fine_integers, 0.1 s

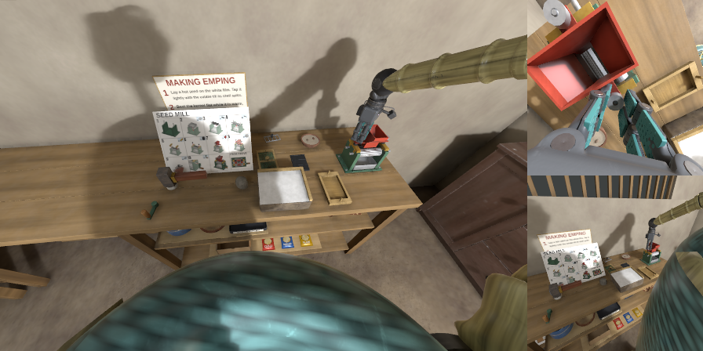R 831 -320 178, -2 -1 -100, -83 56 1, 24. Camera 125 11 674, 64 10 -77, 15 -99 0
83100,-32012,17847,14656,-27596,-41,2394

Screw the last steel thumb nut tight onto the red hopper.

83217,-32035,17509,15138,-27335,-44,3894
